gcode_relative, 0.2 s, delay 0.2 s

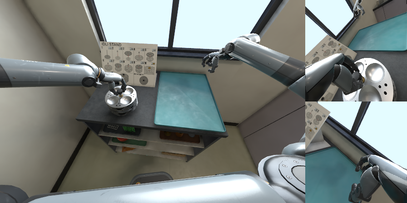R 673 -406 179, 0 17 -99, 100 6 0, 22, tips 17 20 107, 26 73 109, 6 43 74, -13 40 67. L 551 141 146, 1 0 -100, -66 75 -1, 22, tips 19 -27 123, 25 -67 124, 6 -65 124, -13 -42 57. Base. Head -5 50. Camera 124 -7 546, 64 -6 -76, -9 -100 0

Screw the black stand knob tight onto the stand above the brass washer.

T1 G91 G1 X0.2 Y0.2 Z-0.4 A0.0 B0.0 C0.0 S22.1
T2 G91 G1 X-0.4 Y0.7 Z0.0 A0.2 B0.1 C-17.3 S7.2
